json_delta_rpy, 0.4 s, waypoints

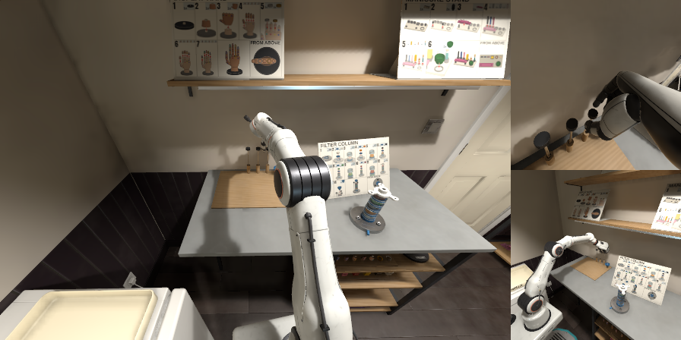R 889 -84 1093, 41 8 -91, 50 -85 15, 23, tips 22 35 177, 22 98 179, 9 62 105, -14 57 94, -30 56 85. Base. Camera 29 142 1553, 81 -14 -57, -17 -99 0

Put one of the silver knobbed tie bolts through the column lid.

{"arm": {"position": {"x": -0.1, "y": -0.1, "z": -0.9}, "grip": 0.14, "thumb": {"thumb_x": -1.0, "thumb_y": 3.0, "thumb_z": 0.0}, "index": {"index_x": -1.0, "index_y": -4.0, "index_z": 0.0}, "middle": {"middle_x": -0.1, "middle_y": 0.4, "middle_z": 0.1}, "ring": {"ring_x": -0.1, "ring_y": 0.2, "ring_z": -0.7}, "little": {"little_x": 0.0, "little_y": 0.3, "little_z": -0.7}}}
